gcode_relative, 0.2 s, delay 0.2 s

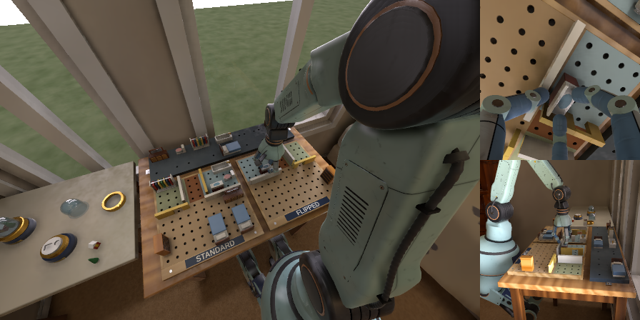R 342 -94 57, 0 1 -100, 100 -7 0, 33, tips 0 -23 146, 21 12 146, -22 12 146. Base. Camera 48 177 602, 54 -27 -80, -44 -90 0

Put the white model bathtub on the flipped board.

G91 G1 X48.6 Y11.2 Z12.4 A-0.2 B0.1 C15.1 S54.7
M100 (index) -1.6 -0.8 -0.1
M100 (middle) 1.9 -0.7 0.0
